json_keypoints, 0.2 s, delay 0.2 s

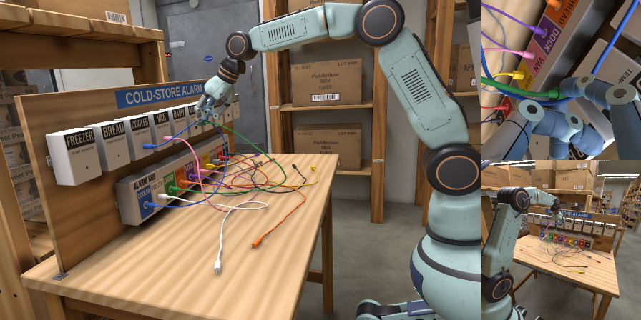R 631 -13 242, 57 1 -82, 82 1 57, 17, tips 0 28 100, 12 1 142, -10 3 142. Base. Camera 166 853 371, 37 -89 -26, -93 -36 -8
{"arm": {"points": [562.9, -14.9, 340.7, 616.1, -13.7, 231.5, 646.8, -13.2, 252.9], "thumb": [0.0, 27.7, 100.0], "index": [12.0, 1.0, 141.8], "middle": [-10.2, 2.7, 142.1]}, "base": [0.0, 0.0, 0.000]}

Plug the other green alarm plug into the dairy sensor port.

{"arm": {"points": [564.5, -13.5, 338.7, 624.5, -12.6, 234.2, 643.2, -12.3, 247.5], "thumb": [0.0, 27.6, 100.6], "index": [-3.4, -0.5, 133.7], "middle": [4.6, 0.3, 133.8]}, "base": [0.2, 0.0, 0.000]}
